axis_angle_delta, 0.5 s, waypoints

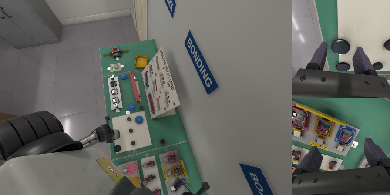R 160 -264 117, 18 -6 -98, -7 -100 5, 94. L 92 231 36, 0 0 -100, 69 -72 0, 58. Base. Head 41 69. Camera 202 37 845, 27 24 -93, 65 -76 0

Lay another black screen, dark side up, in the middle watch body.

right position: 0.0 0.0 0.0
left position: 0.0 0.0 -2.0; rotation: -0.40 0.20 0.89 0.1
base: 0.0 0.0 0.0
